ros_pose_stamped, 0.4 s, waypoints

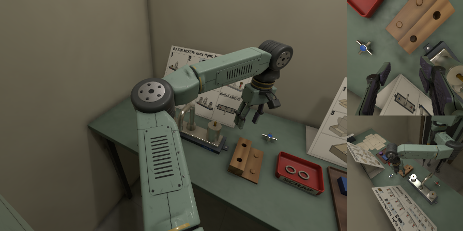R 767 45 117, -1 0 -100, -71 71 1, 58. Base. Head 31 40. Camera 229 44 523, 66 40 -64, 52 -86 0
pose: {position: {x: 0.7666, y: 0.0449, z: 0.1170}, orientation: {x: 0.384, y: -0.923, z: -0.003, w: 0.002}}
gripper: {position: 0.0582}
base: {forward: 0.0000, left: 0.0000, turn_left: 0.000}
head: {pan: 0.544, tilt: 0.691}

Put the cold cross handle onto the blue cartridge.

pose: {position: {x: 0.8336, y: -0.0538, z: 0.0569}, orientation: {x: 0.371, y: -0.928, z: -0.001, w: -0.001}}
base: {forward: 0.0001, left: 0.0001, turn_left: 0.000}
